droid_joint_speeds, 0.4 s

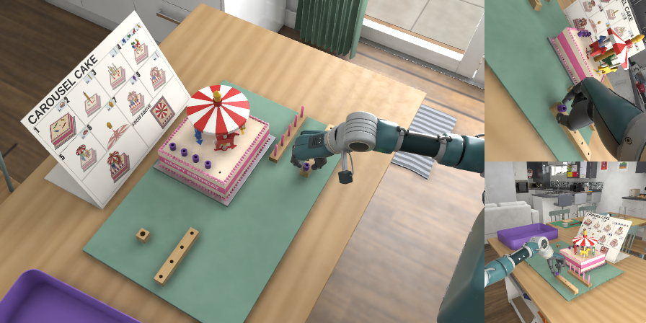R joints -4 40 -10 112 27 -61 0, 469 -266 49, 6 -20 -98, 94 35 -2, 12, tips 15 28 124, 15 65 126, 7 44 74, -10 40 66, -21 39 59. Torso joints 786. Base. Camera 225 450 1143, 29 -48 -82, -86 -52 0

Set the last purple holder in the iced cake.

[0.00, 0.00, 0.00, 0.00, 0.00, 0.00, 0.00, 0.99, 0.000, 0.011, 0.000, 0.001, -0.011, 0.000, 0.000, 0.000, 0.000, 0.000, 0.000, 0.000, 0.000, 0.000, 0.000, 0.000, 0.000, 0.000, 0.000]
